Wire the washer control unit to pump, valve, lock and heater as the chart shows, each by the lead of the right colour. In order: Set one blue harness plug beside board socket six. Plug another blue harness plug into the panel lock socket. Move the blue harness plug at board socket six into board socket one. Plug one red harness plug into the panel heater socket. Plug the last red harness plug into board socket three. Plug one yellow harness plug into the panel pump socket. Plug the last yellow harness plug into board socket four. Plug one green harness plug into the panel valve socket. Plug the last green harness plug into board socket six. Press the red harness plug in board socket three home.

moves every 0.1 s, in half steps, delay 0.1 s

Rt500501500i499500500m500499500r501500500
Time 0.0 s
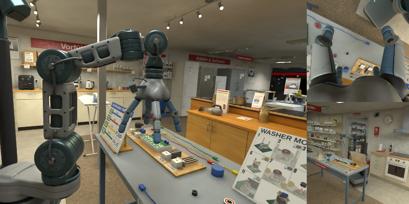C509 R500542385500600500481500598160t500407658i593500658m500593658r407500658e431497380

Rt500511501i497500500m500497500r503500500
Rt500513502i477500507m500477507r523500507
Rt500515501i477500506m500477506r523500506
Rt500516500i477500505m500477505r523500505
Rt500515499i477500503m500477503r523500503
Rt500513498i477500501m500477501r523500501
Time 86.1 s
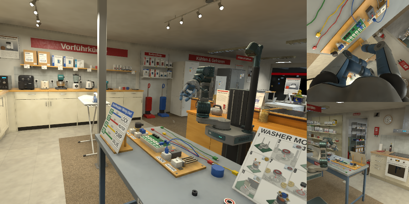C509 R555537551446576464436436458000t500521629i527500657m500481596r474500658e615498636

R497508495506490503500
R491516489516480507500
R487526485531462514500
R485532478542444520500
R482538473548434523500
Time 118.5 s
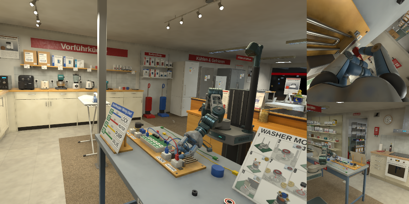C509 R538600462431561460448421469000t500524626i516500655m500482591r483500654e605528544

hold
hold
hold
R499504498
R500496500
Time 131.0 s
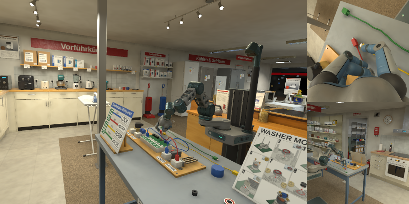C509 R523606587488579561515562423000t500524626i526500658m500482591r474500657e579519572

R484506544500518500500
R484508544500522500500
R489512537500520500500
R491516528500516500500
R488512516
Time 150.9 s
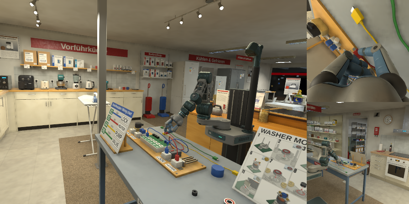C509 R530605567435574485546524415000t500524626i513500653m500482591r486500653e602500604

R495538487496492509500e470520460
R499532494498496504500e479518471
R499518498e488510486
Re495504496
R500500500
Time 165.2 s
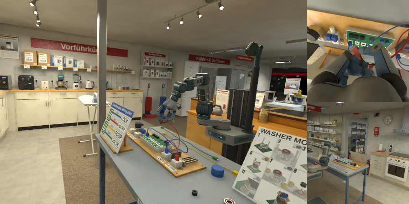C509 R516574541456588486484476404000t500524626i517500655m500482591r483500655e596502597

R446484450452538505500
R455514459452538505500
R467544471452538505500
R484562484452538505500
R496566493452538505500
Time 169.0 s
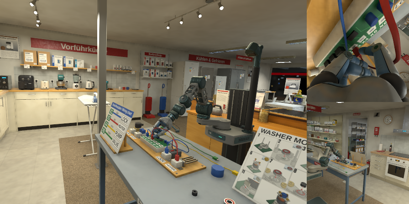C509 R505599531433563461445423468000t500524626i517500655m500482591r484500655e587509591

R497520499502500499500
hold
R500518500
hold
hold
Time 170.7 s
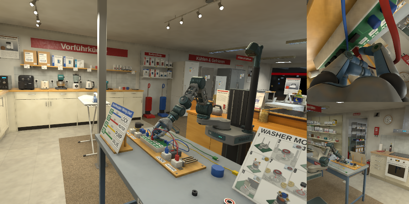C509 R505600531433564462445423468000t500524626i517500654m500482591r484500655e587509590

hold
hold
Ri509500499r491500499
hold
hold
Ri510500501r490500501
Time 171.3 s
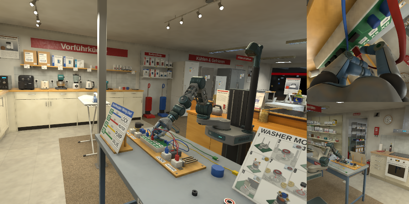C509 R505600531433564462445423467000t500524626i524500654m500482591r477500653e587509590

Ri504500502r495500503
Ri501500503r498500503
Rr500500503
Ri498500502
hold
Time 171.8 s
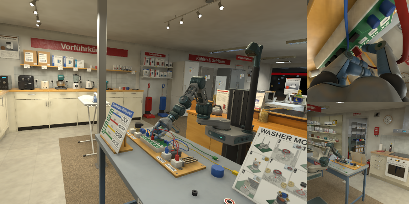C509 R505600531433564462445423467000t500524626i527500657m500482591r474500656e587509590

Rr500500501
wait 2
R507496505
R515494510
R521490513
R524488514
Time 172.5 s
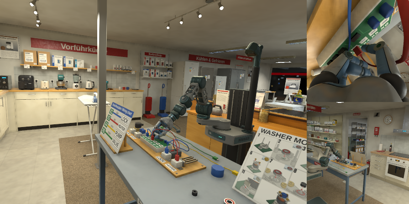C509 R508599532433564462445423467000t500524626i526500657m500482591r474500657e589507592

R529484518506496499500
R533480520516490495500
R535472521530480492500
R538466522540472489500
R541460523546468487500
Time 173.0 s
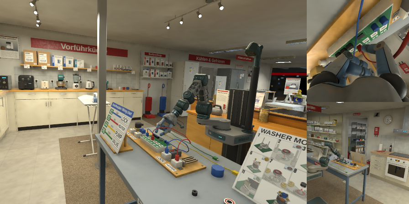C509 R517593537441573466447433447000t500524626i526500657m500482591r474500657e596502600

R542456524549466485500
R542454529552466486500
R542458536550466487500
R540474549549466485500
R533492557551466484500
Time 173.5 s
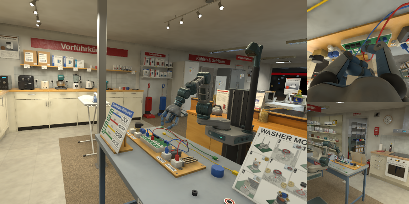C509 R528584547458590487463470412000t500524626i526500657m500482591r474500657e602500603

R524510562552466486500
R519524561550466487500
R517534557550466487500
R515540554552466486500
R513544546552466486500
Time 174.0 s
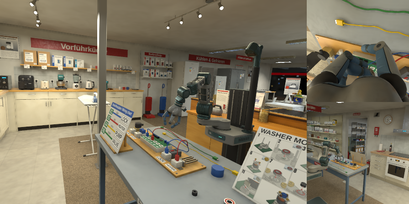C509 R534590563469594517492515401000t500524626i526500657m500482591r474500657e600501597

R510544541550466487500
R508542534550466487500
R507540528551466489500
R507536519551466489500
R506532515547468489500
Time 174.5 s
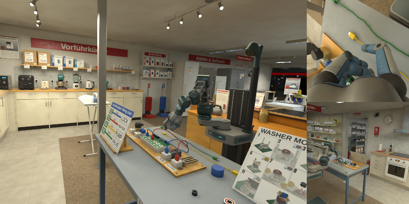C509 R536600572470583547524554420000t500524626i526500657m500482591r474500657e595507580

R505528513536476491500
R503522512525484495500
R502512508512492497500
hold
R500500500
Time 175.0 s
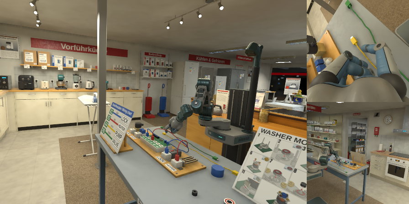C509 R537604575467574558537567435000t500524626i526500657m500482591r474500657e594512571

hold
hold
R489510518
R481520534500498500500
R471530547
R471532547
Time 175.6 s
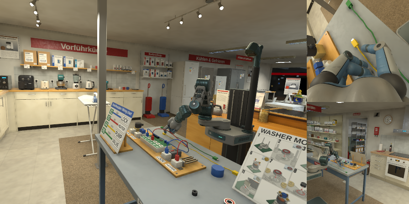C509 R533608581466574558538567436000t500524626i526500657m500482591r474500657e591513573

R477530536500498500500
R484524525e485512518
R492514514e492506509
R497504506e499500505
hold
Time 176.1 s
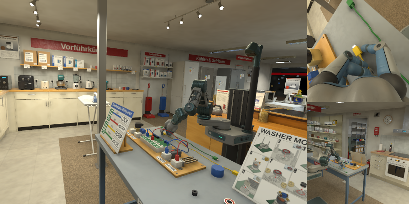C509 R529613587466574558538567436000t500524626i526500657m500482591r474500657e587515576

hold
hold
hold
Ri491500501r509500501
Ri482500492r518500492
Ri480500491r520500491
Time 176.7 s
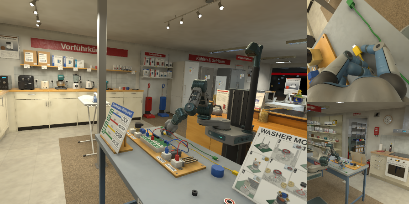C509 R530613587466574557538567436000t500524626i519500657m500482591r481500657e587515576

Ri481500489r519500489
Ri481500489r519500489
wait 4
R498486504
R494468510498502501500
R491450517490506503500
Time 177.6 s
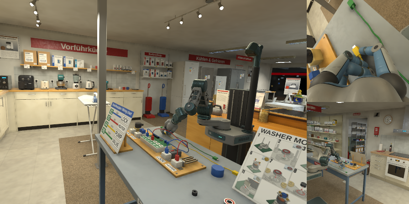C509 R529610587466575557538567436000t500524626i517500655m500482591r483500655e588513578

R488438523482512506500
R482426533472522507500
R476416546462530510500
R471410561456534512500
R465408571452534514500
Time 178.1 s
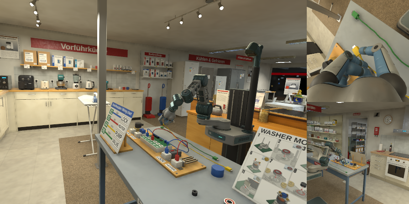C509 R524591597470586542518548414000t500524626i517500655m500482591r484500655e594502600

R460412579452536514500
R458418587451536512500
R455424591451534512500
R455426593452534514500
R454428592452536514500e514500584
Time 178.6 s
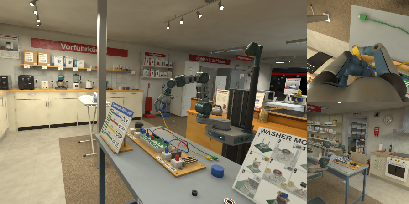C509 R513570618467594513484508402000t500524626i517500655m500482591r484500655e603499625

R453428590450536513500
R447428584450534513500
R441432566450534513500
R438458508450534513500
R438490448450534513500
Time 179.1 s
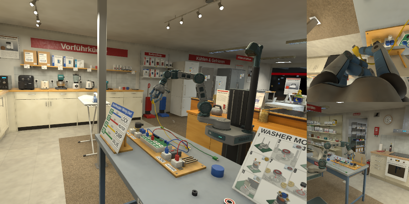C509 R499552635456589486456465418000t500524626i517500655m500482591r484500655e599501643

R449516400451534515500
R461530384451534515500
R469538382452534514500
R470540381456530512500
R471540378468522509500
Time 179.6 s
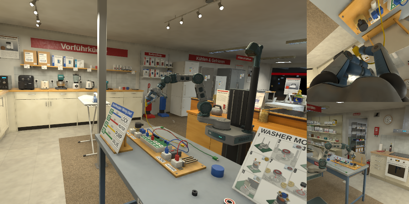C509 R488558608439573468442432455000t500524626i517500655m500482591r484500655e597501637

R471540378481514507500
R469542379490508503500
R470548381
R473556386
R478568395
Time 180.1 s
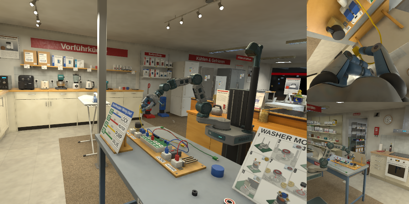C509 R480569579435568465441426466000t500524626i517500655m500482591r484500655e588504623

R486580416
R494588439
R501584462
R502576476
R500558488
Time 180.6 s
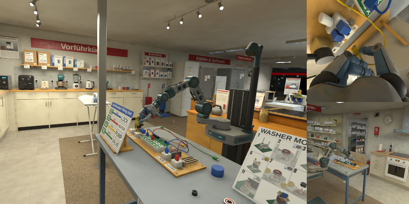C509 R478588565435568466442426466000t500524626i517500655m500482591r484500655e578509612

R501544495
R502524496
hold
R502500499
hold
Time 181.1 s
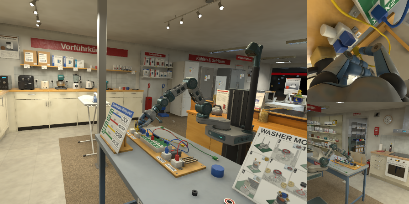C509 R478594564435568465442426466000t500524626i517500655m500482591r484500655e576511611

hold
R500506500499496503500
R500512500500494504500
R499514503
R500512500
R500512500
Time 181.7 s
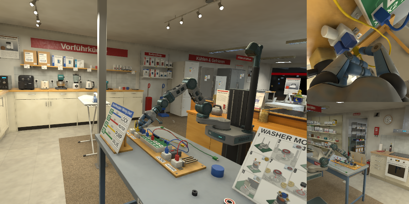C509 R478596564434566464444425464000t500524626i517500655m500482591r484500655e575512611

R500512500
R500510500
R500512500
hold
hold
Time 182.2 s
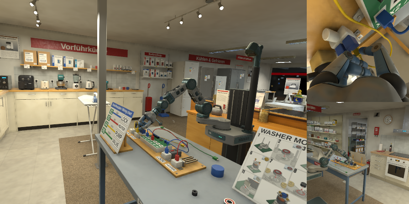C509 R478598564434566464445425464000t500524626i517500655m500482591r484500655e574513611

hold
R497510499
hold
R499514498
R500516500
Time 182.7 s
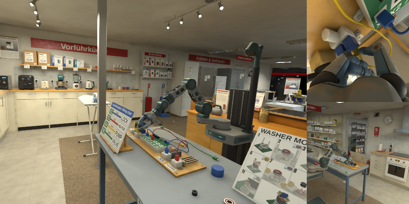C509 R477598564434566464445425464000t500524626i517500655m500482591r484500655e574513611

R500518500
R497520499
hold
hold
hold
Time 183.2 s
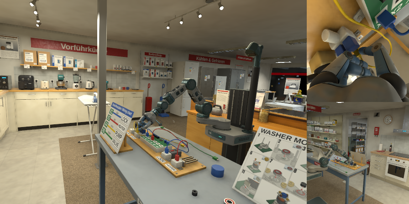C509 R477599564434565463445424464000t500524626i517500655m500482591r484500655e573513611

R500518500
R500520500
hold
R497522499
hold
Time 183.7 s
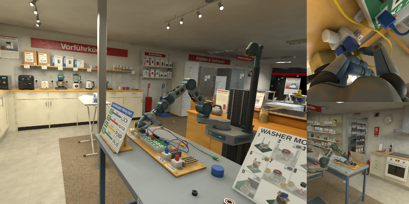C509 R477599564434565463445424465000t500524626i516500654m500482591r484500655e573514611

hold
hold
R500522500
R501522502
R503524501
hold
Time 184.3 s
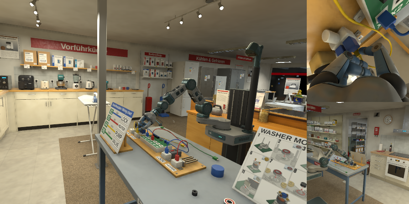C509 R478599564434565463445424465000t500524626i516500654m500482591r484500655e573513611

R500524500
hold
hold
R497524499
hold
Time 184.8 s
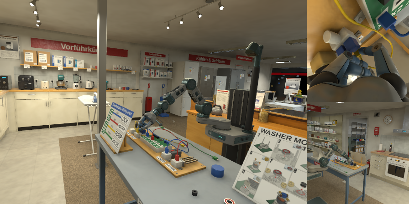C509 R478599564433565463445424465000t500524626i516500654m500482591r484500655e573513611

R497526499
hold
hold
R499526498
hold
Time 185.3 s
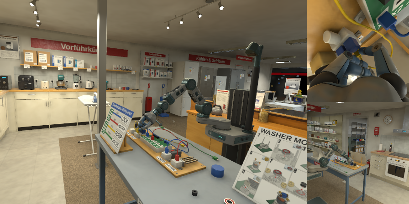C509 R478599564433565463446424465000t500524626i516500654m500482591r483500655e573514611

hold
R500518500
R500510500
R497504499
R497500499
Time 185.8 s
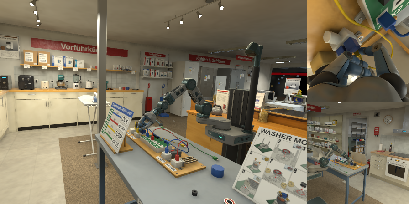C509 R478599564434566464445425464000t500524626i516500654m500482591r483500655e574513611

Re501504506
R500502500
hold
hold
hold
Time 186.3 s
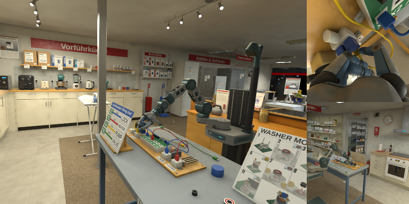C509 R478599564434566464444425464000t500524626i516500654m500482591r483500655e574514612

hold
hold
R497508499505500493500
R494514497509500488500
R494520497507500489500
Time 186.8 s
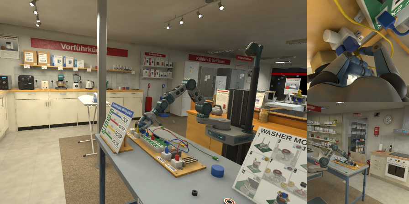C509 R477599564437569466442428462000t500524626i516500654m500482591r483500655e573514611

R497526499
R498530501
R500532500
hold
Rt500505494
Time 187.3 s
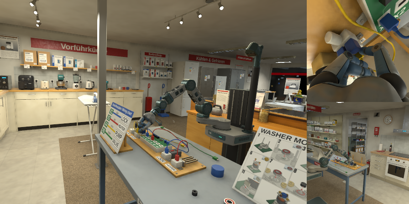C509 R478601564438571467440430461000t500524625i516500654m500482591r483500655e572515610

Rt500508490
Rt500511486
Rt500514482
Rt500514480m500495502
Rt500509488m500495501
